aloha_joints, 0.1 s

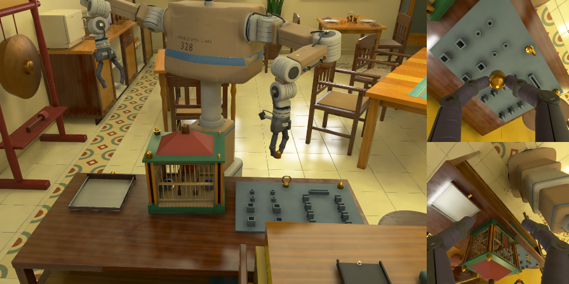R joints 132 60 -124 127 -66 20 -8, 326 -302 360, 7 23 -97, -96 26 0, 69, tips 0 -43 146, 0 42 147. L joints 88 68 -101 100 -78 -3 112, 336 455 215, 0 0 -100, -98 18 0, 18, tips 0 17 146, 0 -17 146. Torso joints 732. Base. Camera 1432 789 854, -78 -42 -47, -47 88 -1
[1.540, 1.179, -1.763, 1.752, -1.357, -0.056, 1.962, 0.14, 0.000, 0.017, 0.146, 0.000, -0.017, 0.146, 2.306, 1.040, -2.172, 2.210, -1.147, 0.351, -0.135, 0.55, 0.000, -0.043, 0.146, 0.000, 0.042, 0.147, 0.732, 0.000, 0.000, 0.000]

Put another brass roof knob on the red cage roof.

[1.708, 1.017, -1.909, 1.694, -1.346, 0.043, 2.171, 0.02, 0.000, 0.004, 0.141, 0.000, 0.001, 0.138, 2.313, 1.041, -2.175, 2.211, -1.147, 0.355, -0.134, 0.55, 0.000, -0.043, 0.146, 0.000, 0.043, 0.147, 0.731, 0.000, 0.000, 0.000]
